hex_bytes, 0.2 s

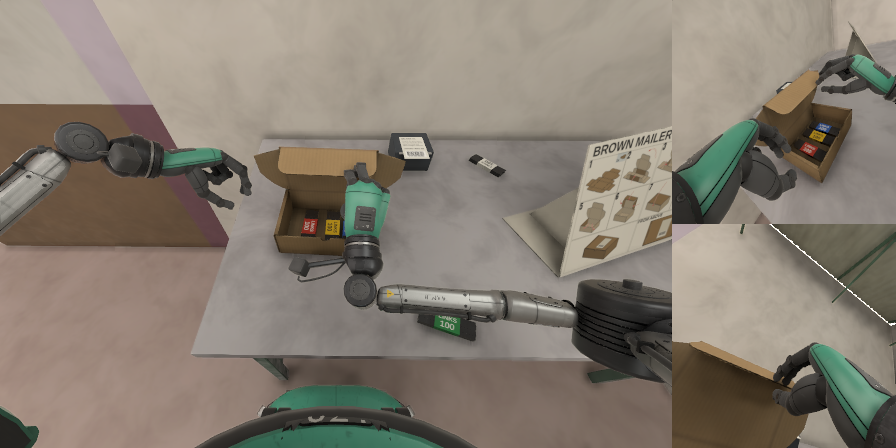R 31 341 381, -5 33 94, 15 -93 33, 10, tips 15 36 125, 26 59 127, 8 62 126, -10 42 56, -22 42 51. L -199 354 353, 37 93 -8, -60 17 -79, 25, tips 16 -28 123, 23 -69 125, 6 -69 124, -10 -41 65, -21 -40 58. Base. Head 0 46. Camera 1321, 0 78 63, 100 0 0

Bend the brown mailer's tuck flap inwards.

60D8007B1A509239C8AC57FF7927FD7FC8847F67F78957FD8067F18307F97FE82A70D7927AB92093B5ADC1F7F980F80F800800800800800800800800800800800800800800800800800
